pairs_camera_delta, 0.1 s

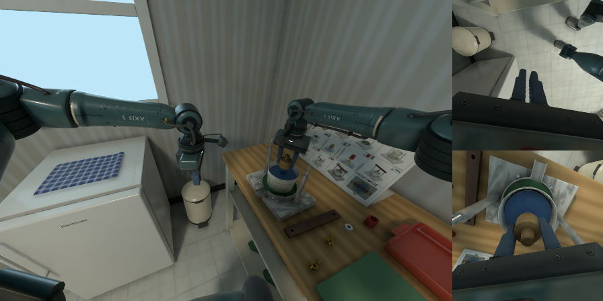R 229 45 581, 0 83 56, -80 -34 49, 40. L -93 93 482, 0 82 57, -1 57 -82, 8. Base. Head 10 34. Camera 1393, 0 -83 -56

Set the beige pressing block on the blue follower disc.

R: position x=+0 y=+9 z=+7 rotation rx=+0.0 ry=+0.0 rz=+0.0 grip=-10 | L: position x=+0 y=+0 z=+0 grip=+1 | base forward=+0 left=+0 turn_left=+0.0
